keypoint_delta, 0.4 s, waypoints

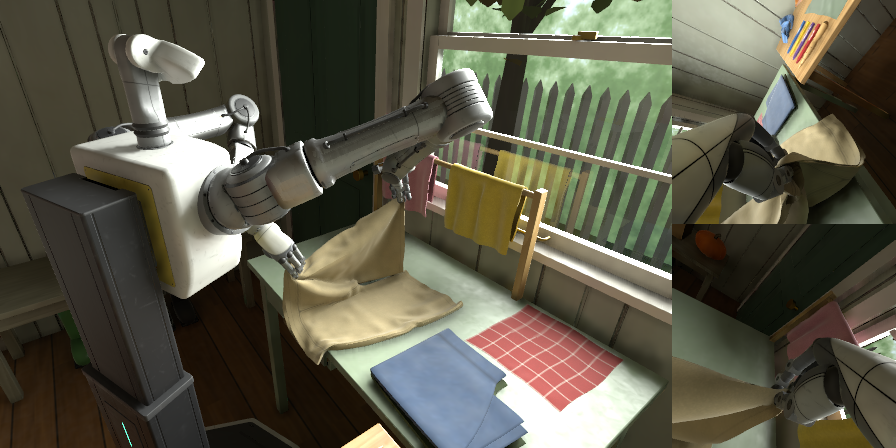R 190 522 1153, 21 98 3, -10 0 99, 0, tips 19 53 131, 28 63 137, 5 58 134, -11 54 131. L -135 624 926, 34 89 31, -67 0 74, 0, tips 20 -56 129, 23 -68 137, 5 -59 133, -11 -57 132. Base. Camera 1598, -1 46 89, 100 2 0

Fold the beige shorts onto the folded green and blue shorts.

R539513436497501517497498517t501517492i494479492m501493497 L520508466505497504500500501t502476485i499529488m501508496r500500500 B500500500
